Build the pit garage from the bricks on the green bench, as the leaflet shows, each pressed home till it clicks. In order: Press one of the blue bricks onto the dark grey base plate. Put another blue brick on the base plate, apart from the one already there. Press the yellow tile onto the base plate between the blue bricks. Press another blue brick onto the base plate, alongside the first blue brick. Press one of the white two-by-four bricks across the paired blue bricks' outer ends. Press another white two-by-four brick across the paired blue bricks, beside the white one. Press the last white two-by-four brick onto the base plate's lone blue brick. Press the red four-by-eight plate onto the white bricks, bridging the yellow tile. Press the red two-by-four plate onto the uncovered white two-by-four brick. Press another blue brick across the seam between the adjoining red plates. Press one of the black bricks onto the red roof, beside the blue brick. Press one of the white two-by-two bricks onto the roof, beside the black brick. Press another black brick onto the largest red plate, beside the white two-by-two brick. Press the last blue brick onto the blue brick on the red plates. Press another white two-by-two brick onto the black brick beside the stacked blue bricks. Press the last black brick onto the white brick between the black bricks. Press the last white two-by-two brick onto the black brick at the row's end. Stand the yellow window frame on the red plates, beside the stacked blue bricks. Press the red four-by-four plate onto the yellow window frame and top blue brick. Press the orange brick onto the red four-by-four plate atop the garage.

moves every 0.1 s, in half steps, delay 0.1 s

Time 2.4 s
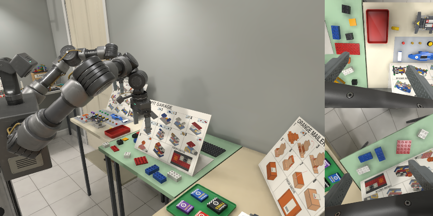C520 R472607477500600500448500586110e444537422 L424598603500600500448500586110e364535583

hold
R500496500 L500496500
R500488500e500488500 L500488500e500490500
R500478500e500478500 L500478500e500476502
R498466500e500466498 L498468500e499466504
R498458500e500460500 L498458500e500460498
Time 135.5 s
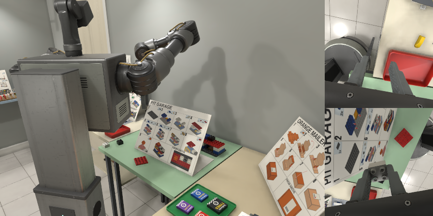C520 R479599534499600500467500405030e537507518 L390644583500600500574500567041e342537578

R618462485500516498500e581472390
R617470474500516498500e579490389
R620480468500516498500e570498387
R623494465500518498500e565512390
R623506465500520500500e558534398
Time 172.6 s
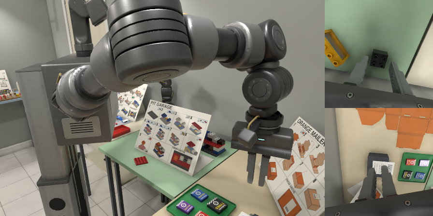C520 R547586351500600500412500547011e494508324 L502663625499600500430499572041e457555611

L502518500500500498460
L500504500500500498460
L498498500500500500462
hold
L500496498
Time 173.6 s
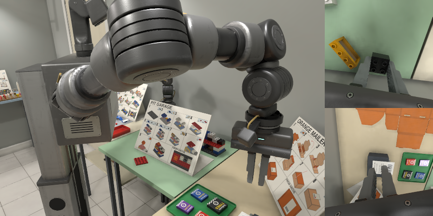C520 R547586351500600500412500547011e494508324 L508653616501600500444500583030e456549611

L558458394500546502500
L560466390500548502500
L564470390498548502500
L568474393498548500500
L572478393500550500500
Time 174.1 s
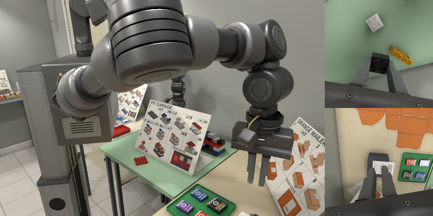C520 R547586351500600500412500547011e494508324 L524643587500600500484500599030e474544603

L576482394500550500500e589484439
L578484396500548500500e591484428
L580486396500548500500e587484423
L578488396498548500500
L578490396498550500500
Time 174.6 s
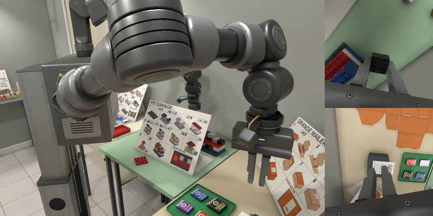C520 R548586351500600500412500547011e494508324 L545639559499600500529500596030e497541584

L578494396500550498500
L578496398500548498500
L576500400500548500500e563500386
L564502415500540500500
L549506437500530498500
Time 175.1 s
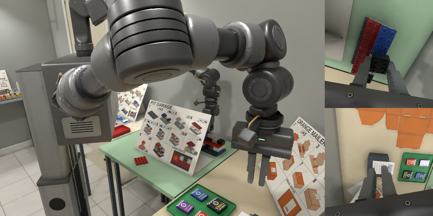C520 R548586351500600500412500547011e494507324 L565639533499600500567501574030e514541555

L528510463500518498500
L514508483500510498500
L504506496
L500502500
hold
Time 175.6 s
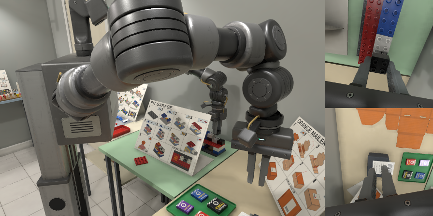C520 R547586351500600500412500547011e494508324 L569641528500600500574500567030e517544548

hold
L500508500
L500516500
L498526502
L498530502
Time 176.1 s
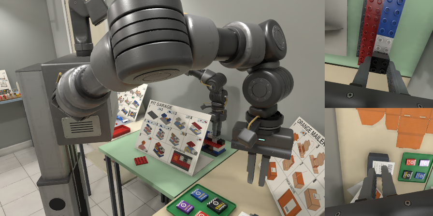C520 R547586351500600500412500547011e494508324 L569643528500600500574500568030e517546547

L498524502
L500514502
L498514502
L498518500
L498518500500500502500
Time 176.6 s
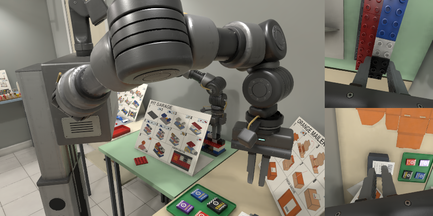C520 R547586351500600500412500547011e494507324 L569647528501600500574499567030e517549547

L498514500
L498506500
L498502500
L498500500
hold
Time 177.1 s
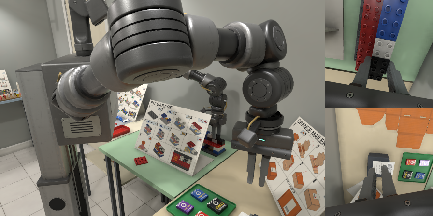C520 R548586351500600500412500547011e494508324 L569648528500600500574500567030e517549547

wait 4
L498500500
hold
L498500500
hold
L498500500500500500510
hold
hold
hold
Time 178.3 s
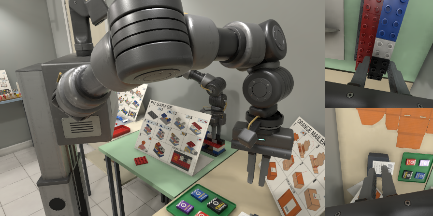C520 R547586351500600500412500547011e494508324 L568648528500600500574500567040e517549547

L500496500
L500474500
L496450504
L475442521500498500500e485450547
L451450545500494500500e469450579
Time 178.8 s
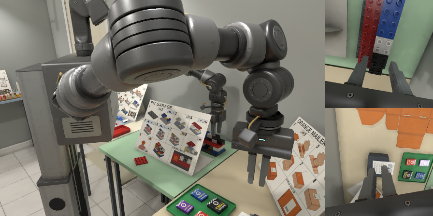C520 R548586351500600500412500547011e494508324 L566640529500600500574500568040e516542552

L428476565500490500500e457464598
L417498575500488502500
L413512577498488502500
L413520577500490502500
L415522575500490500500
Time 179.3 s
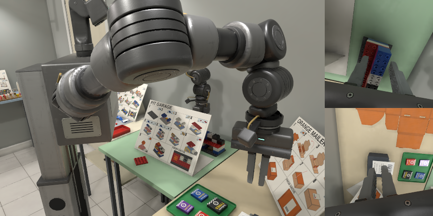C520 R547586351500600500412500547011e494508324 L546639548500600500567500575040e502538578

L415524575500488500500
L415528573500490502500
L415532573500490502500
L417534573500490500500
L420536572500490500500
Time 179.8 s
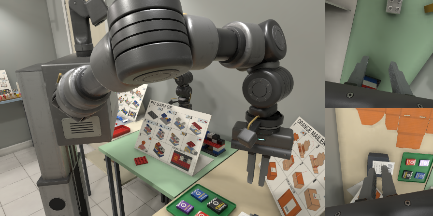C520 R547586351500600500412500547011e494508324 L523647568500600500559500581040e482543598

L422540568500490500500
L429542561500490500500e425536542
L449540547500492500500e440540530
L464538534500494500500
L484524516
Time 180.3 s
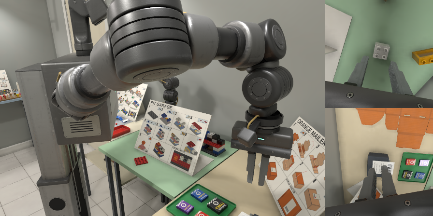C520 R547586351500600500412500547011e494508324 L507657582500600500552500585040e465551608

hold
L500500498
hold
hold
hold
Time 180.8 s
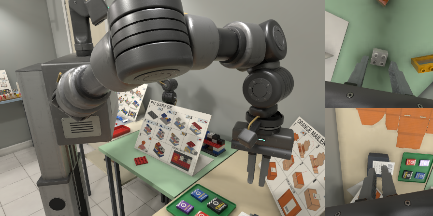C520 R547586351500600500412500547011e494508324 L506658583500600500552500585040e464552608

L502500500
hold
hold
hold
L500524500
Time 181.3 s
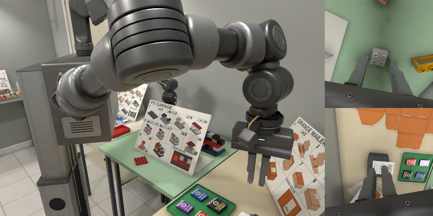C520 R547586351500600500412500547011e494508324 L507658583500600500552500585040e464552608

L500544500
L498536500
L500518500500500500460
hold
hold
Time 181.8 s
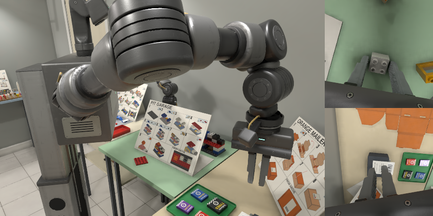C520 R548586351500600500412500547011e494508324 L507665583500600500552500585040e466556607

hold
hold
hold
L500496500
L507472493500502500500
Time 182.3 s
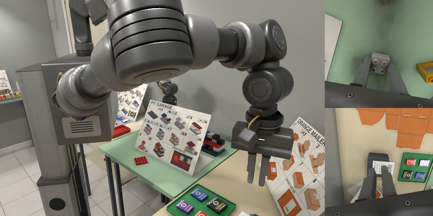C520 R548586351500600500412500547011e494508324 L507665583500600500552500585030e466556607

L518446482500504500500
L540434462500506502500
L563432443500508502500e564464469
L580436428502510500500
L589444421502510500500
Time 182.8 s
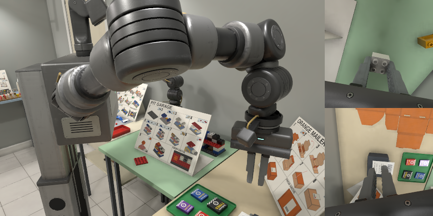C520 R547586351500600500412500547011e494508324 L519649572500600500557500582030e477548601

L592454418500510500500
L592462418500510500500
L592466418500510500500
L594470414500510500500e583480409
L596476412500512500500
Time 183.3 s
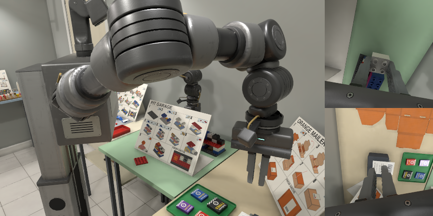C520 R547586351500600500412500547011e494508324 L544639549499600500565500576030e500543581

L596482412500512498500
L596490412500510498500
L596496416500510498500
L585508425500510500500
L569518437500508498500
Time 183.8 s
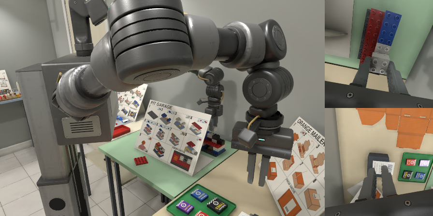C520 R547586351500600500412500547011e494508324 L569637527499600500572501569030e517545548

L540522464500504498500
L517518488500502498500
L504510502
hold
hold
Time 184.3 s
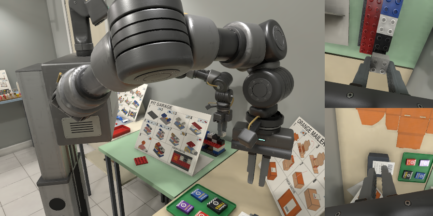C520 R547586351500600500412500547011e494508324 L574640522500600500573500568030e519549538

hold
L498508498
L496518500
L496526502500502502500
L498528502
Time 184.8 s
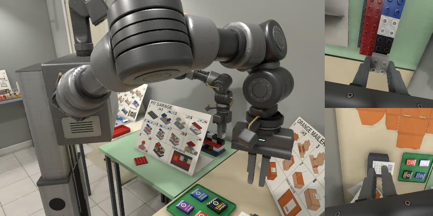C520 R547586351500600500412500547011e494508324 L574644522500600500574500568030e519551537

L500524500
L500516500
L500514500
L498518500
L498518500500500500500
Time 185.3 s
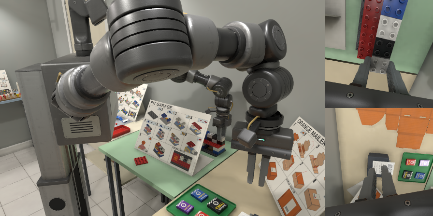C520 R547586351500600500412500547011e494508324 L574647522500600500574500567030e519554536

hold
L498508500
L498504500
L498502502
hold
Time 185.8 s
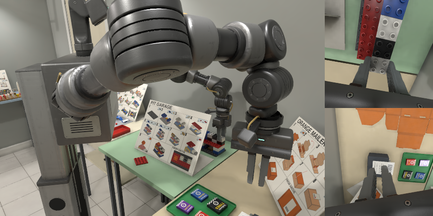C520 R547586351500600500412500547011e494508324 L574648522500600500574500567030e519554536

hold
L498502500500500500511
hold
hold
hold
L500484500
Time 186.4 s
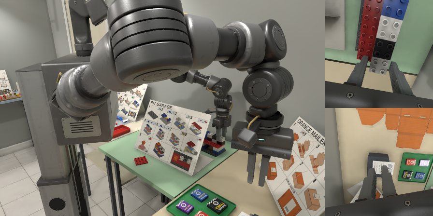C520 R548586351500600500412500547011e494508324 L574648522500600500574500567041e519554537

L500456500
L490438515500496500500e496448540
L474438539498490498500e485444583
L452458569496484498532e467462619
L438482592494480495500e447476633
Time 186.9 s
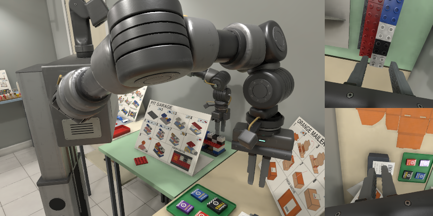C520 R548586351500600500412500547011e494508324 L570636527501600500571499571041e515544553

L428502603494476495500
L428508603496476498500
L428512603496476498500
L428514601496476496500
L428514603496476496500
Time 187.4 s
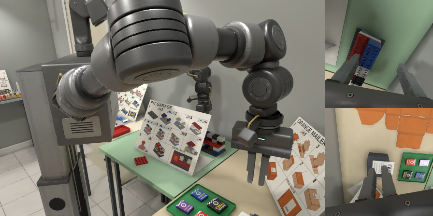C520 R548586351500600500412500547011e494508324 L551637554506600497554500584073e496544585

L428516605496476496500e410506585
L428518605498476496500
L430520601498476496500
L428524603498476496500
L430524601498476496500
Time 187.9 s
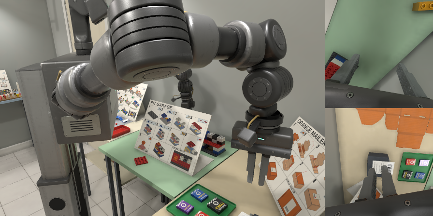C520 R547586351500600500412500547011e494507324 L532642582511599496533500594073e471547605

L431528597498478496500
L438530592498478496500
L447534579500480496500
L459538558500486498500
L476530534500492500500
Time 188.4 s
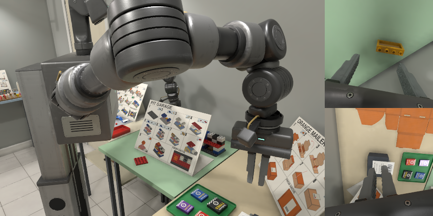C520 R547586351500600500412500547011e494507324 L516650605515599498514500599073e452551612

L490514515500496500500
hold
hold
L500500498
hold
hold
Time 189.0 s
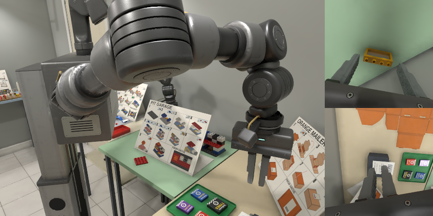C520 R547586351500600500412500547011e494507324 L514653608515599498512500599073e451552612

L500500498
L500500498
hold
hold
L502512500
L504526500
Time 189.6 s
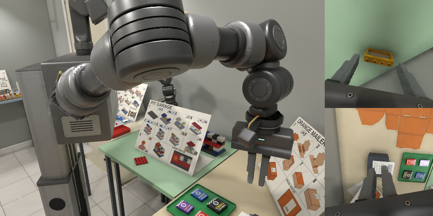C520 R547586351500600500412500547011e494507324 L514654608515599498512500599073e452552612

L506542499
L508550499
L506538499
L502516500500500498460
L500504500500500498460
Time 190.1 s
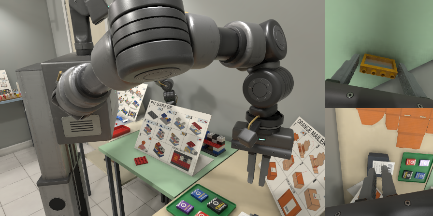C520 R548586351500600500412500547011e494507324 L516664608515599498512500599073e456557610

L500500500500500500460
L500500500500500500460
L500500500500500500490
L500500500500500500490
L500494500500500500490
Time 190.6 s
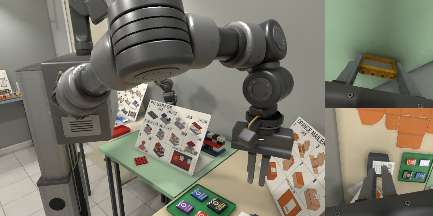C520 R548586351500600500412500547011e494507324 L516664608515599498512500599063e456557610

L500470500
L500438500
L500408500
L500390498500502500500
L506382487500514502500e485452508
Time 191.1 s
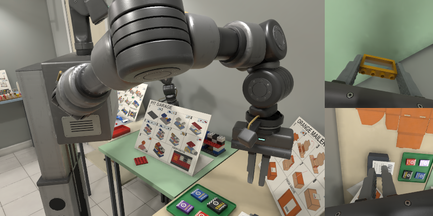C520 R547586351500600500412500547011e494507324 L516645608516599498513500599063e450550613

L513390469500532502500e500454500
L528412443500552502500
L539436420500568502500
L542454408500578502500
L543464404500580500500
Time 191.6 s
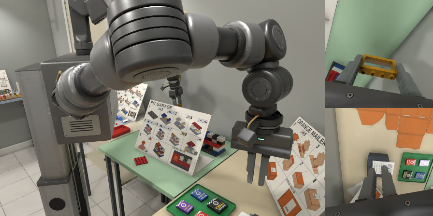C520 R547586351500600500412500547011e494507324 L523624592512599491559500581063e457541611

L543474404500578500500
L543480404500576500500e579476460
L543486404500578500500
L543492406500578500500
L543502406498578500500
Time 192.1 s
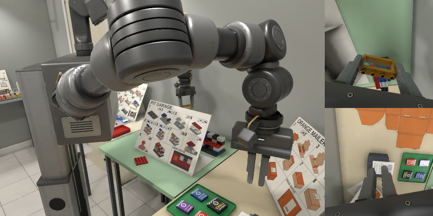C520 R547586351500600500412500547011e494507324 L535619566503599485598500522063e478536600

L542514408498576500500
L542528408500576500500
L540544412500576500500e584504417
L535570419500576498500e576522416
L530588433500572498500
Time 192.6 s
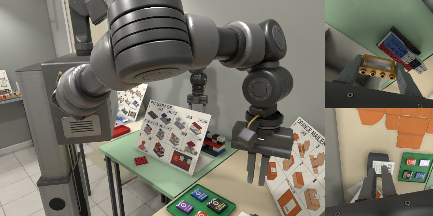C520 R548586351500600500412500547011e494507324 L546629543492599486588501453063e501537579

L519594458500556498500
L510582481500540498500
L502554496500522498500
L498528500500510498500
L498510500
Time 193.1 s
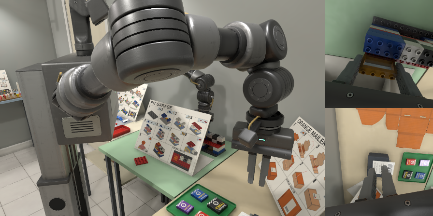C520 R548586351500600500412500547011e494507324 L548647537489599490568500427063e508547568

hold
hold
hold
hold
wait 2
L498498502500502502500
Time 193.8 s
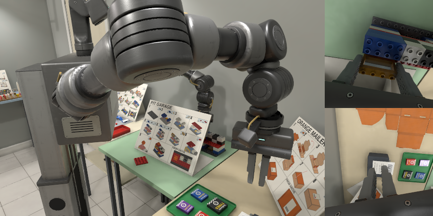C520 R547586351500600500412500547011e494507324 L548647537489599490568500427063e508548568

hold
L500500502500500500500
hold
hold
L498508500
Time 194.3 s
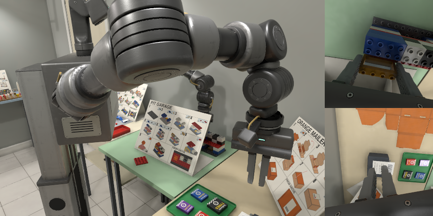C520 R547586351500600500412500547011e494507324 L548647537488599490567500426063e508548568

L498516498498498500500
L500516498
L502512500
L500514500
L498516500
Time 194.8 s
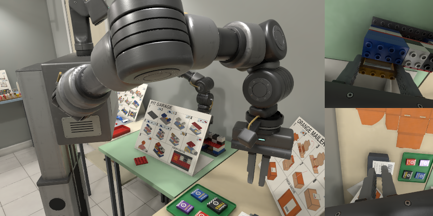C520 R547586351500600500412500547011e494507324 L548650537488599489568500427063e508550568

L498518502
hold
L498508502
L498502502
hold
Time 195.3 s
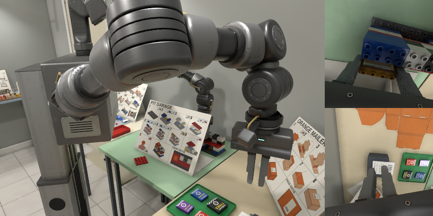C520 R547586351500600500412500547011e494508324 L548651537488599489568500427063e508550568

hold
hold
L498500500500500500510
hold
hold
hold
